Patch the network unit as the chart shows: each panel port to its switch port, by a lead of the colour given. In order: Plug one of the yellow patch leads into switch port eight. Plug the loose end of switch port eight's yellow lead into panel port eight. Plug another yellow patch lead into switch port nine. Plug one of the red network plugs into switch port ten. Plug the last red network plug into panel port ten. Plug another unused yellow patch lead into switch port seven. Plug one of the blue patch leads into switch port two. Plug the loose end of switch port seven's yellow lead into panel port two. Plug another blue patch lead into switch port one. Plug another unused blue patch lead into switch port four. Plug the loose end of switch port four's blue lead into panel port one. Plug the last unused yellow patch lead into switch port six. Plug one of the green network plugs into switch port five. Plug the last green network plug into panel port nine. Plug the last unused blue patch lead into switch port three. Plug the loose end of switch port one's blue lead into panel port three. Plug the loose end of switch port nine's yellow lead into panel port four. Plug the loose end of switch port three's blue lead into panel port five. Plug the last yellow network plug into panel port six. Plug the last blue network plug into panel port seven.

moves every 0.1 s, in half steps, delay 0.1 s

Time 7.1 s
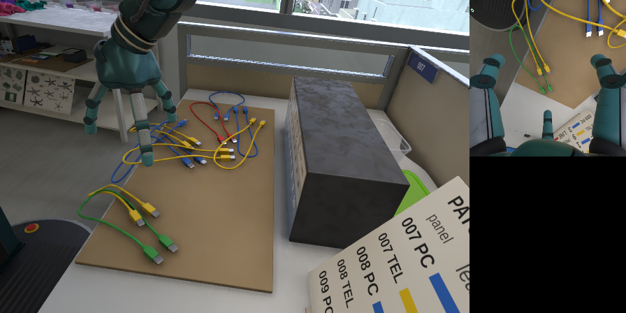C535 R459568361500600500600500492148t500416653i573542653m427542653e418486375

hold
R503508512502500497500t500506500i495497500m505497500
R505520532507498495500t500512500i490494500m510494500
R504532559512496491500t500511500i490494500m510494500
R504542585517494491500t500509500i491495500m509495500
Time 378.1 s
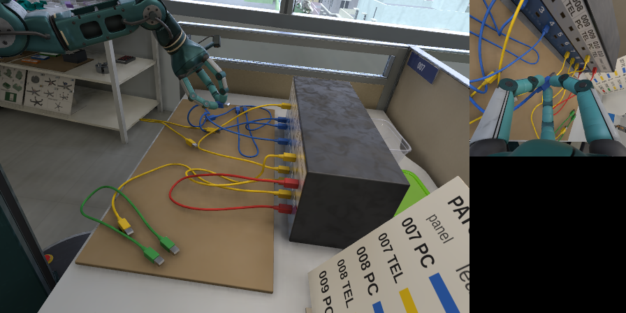C535 R494573416565569469495463407012t500485651i511506651m487508651e396535390

R550474595500466500500t499509496i496497498m509490494
R553478591500468500500t499510495i494496497m510489493
R571496571502476501500t499510495i495496497m510489493
R590516548502486501500t499510495i495496497m510489493
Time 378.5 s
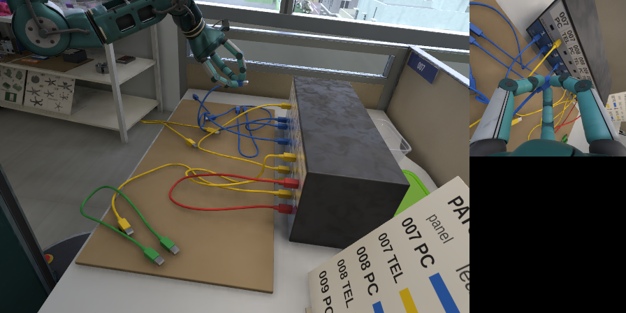C535 R505568437571569485517462409012t500485651i511506651m487508651e411535397

R600534528t499510495i495496497m510489493
R597544516t499510495i495496497m510489493
R576548504t499510495i495496497m510488493
R550546498t499510495i495496497m510488493
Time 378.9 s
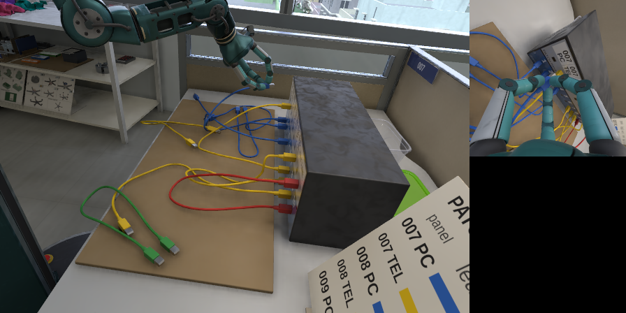C535 R525574445572569490523463410011t500485651i511506651m487508651e429531405

R527534495t499510495i496496497m510488493
R512518494t499510495i496496497m510488493
R504508495t499508496i498498499m508489495
Rt499507497i501499500m506491496
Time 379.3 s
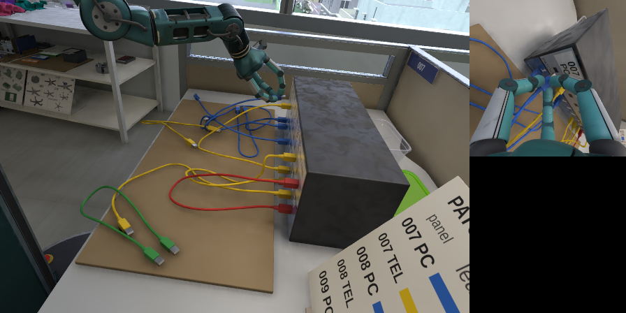C535 R533581444572569490523463410011t500485651i511506651m487507651e435529407

Rt499507497i501499500m506491496
R500500500i501499499m506491495
Rt499505498i502500501m504493497
Rt500503498i503500501m503495498
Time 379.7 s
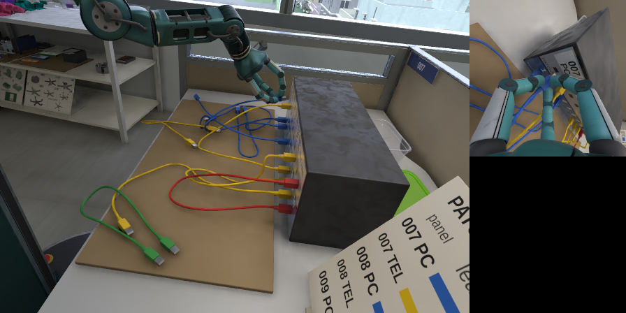C535 R533581444572569490523463410012t500485651i511506651m487508651e435529407

Ri498499499m503495498
Rm504495498
Rm504495498
Rt500504499m504495498
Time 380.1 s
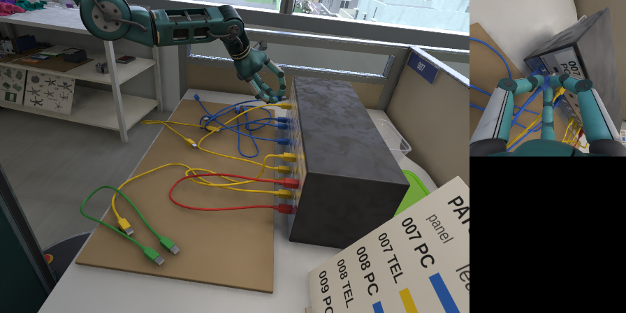C535 R533581444572569490523463410013t500484651i511506650m487508651e435529407

Rm504495497
Rt500505498i498499499m504494497
Rt500506498i497499499m505494497
Rm505494497
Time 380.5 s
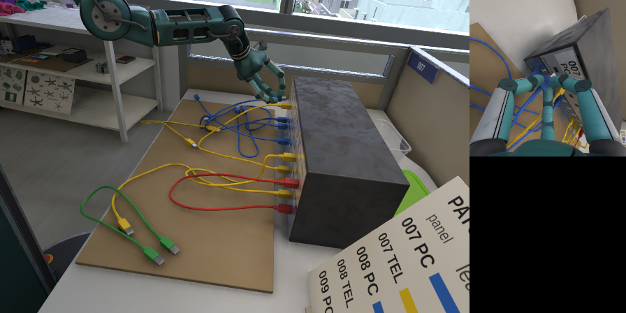C535 R533581444572569490523463410012t500484651i510506650m487508651e435529407

Rt500507497m506493496
Rt500508496i498499499m507491495
Rt499509496i497498498m509490494
Rm509490494
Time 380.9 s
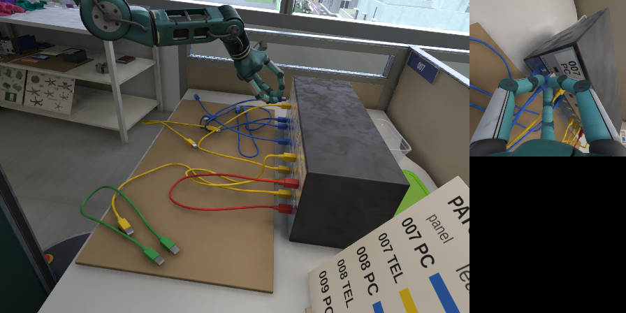C535 R533581444572569490523463410010t500485651i508505649m487508651e435529407

Rm509490495
Rm508490495
Rt499509496i499499500m508490494
Rm508490494
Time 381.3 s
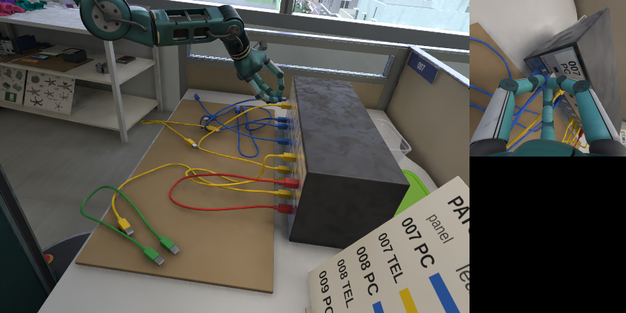C535 R533581444572569490523463410008t500485651i506504648m487508652e435529407

Ri500500501m508490494
Rt499509495m508490494
Rt499509495i501500500m508489494
R504500501502500504500t499509495m508489494
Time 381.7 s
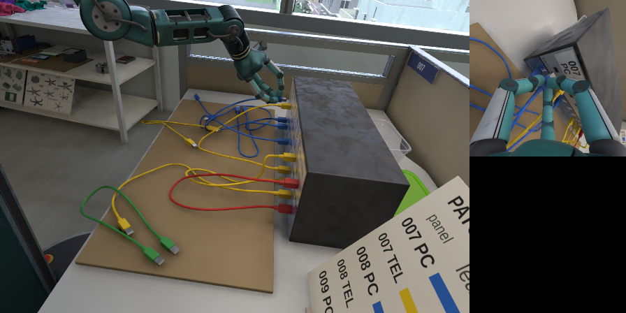C535 R533581444572569490523463410008t500485651i506504648m487507651e435529407

R507498501502500507500m508489494
R510498500503500510500m508489494
R509500502501500511500m508489494
R510498500i501500501m508489494
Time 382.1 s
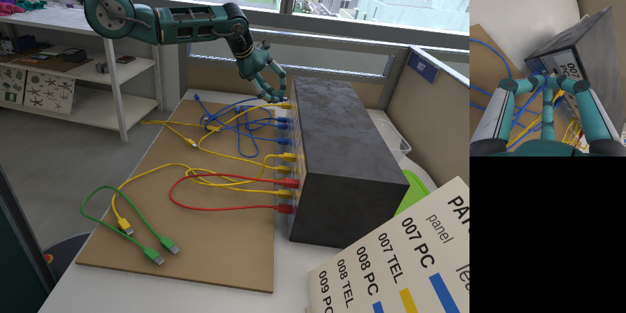C535 R534581444569572491525465409009t500485651i507504648m487507651e438528408

R508500499500500503500i501500501m508489494
R510500497i501500501m508489494
R511498499t499510495m508489493
R511500499i500499500m508489494
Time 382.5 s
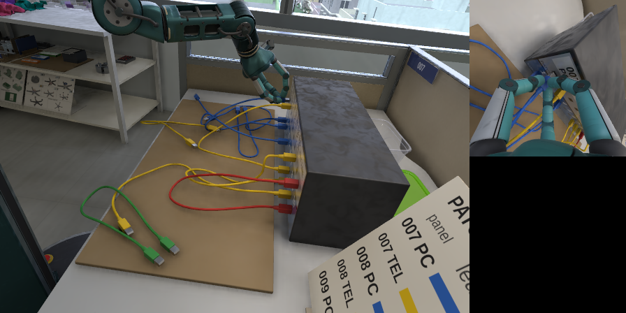C535 R536581444566575491526466409009t500485651i507504649m487507651e441526408

R510500500t500508496i498499498m507492495
R508498499t499508496i499499499m508491495
Rt499510495i497498498m509489493
Rt499511495i496498498m511488493
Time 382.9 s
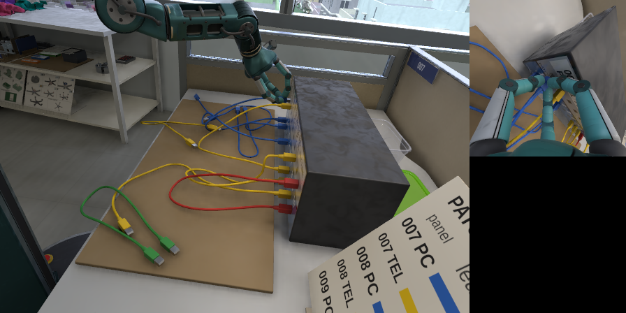C535 R537581444566575491526467409009t500485651i507504648m487508651e443525409

Rt499512494i494497497m513487491
Rt499513494m513487491
Rt499513494m513487491
Rt499513494m513486491
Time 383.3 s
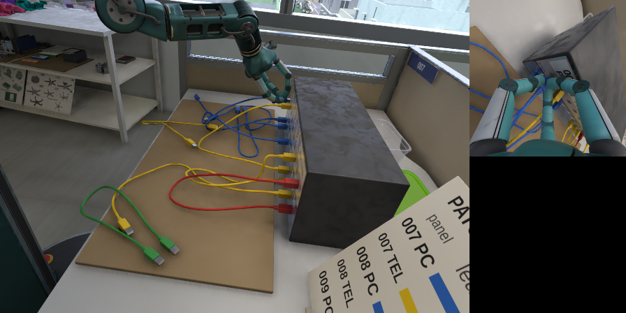C535 R537581444566575491526467409008t500485651i506503648m487507651e443525409

Rt499513493m513486491
Rt499513493m513486491
Rt499513493m513486491
Rt499513493m513486491
Rt499513493i496498498m513486491
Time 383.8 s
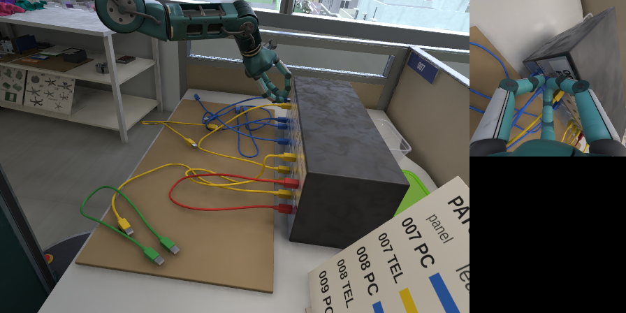C535 R537581444566575491526467409007t500485651i505503648m487507651e443525409

Rt499513493m513486491
Rt499513493m513486491
Rt499513493m513486490
Rt499513493i497498498m513486490
R508502499t499513493m513486490
Rt499513493m513486490
R511500499t499513494m513486491
Rt499513493i497498499m513486491
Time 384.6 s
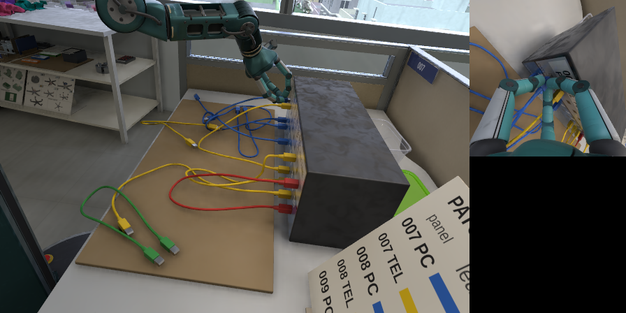C535 R538581444566575491526467409007t500485651i506503647m487507651e443525409

R506500499t499513493i498498499m513485490
Rt499514492m513485490
Rt499514493m513485491
Rt499513493m513485490
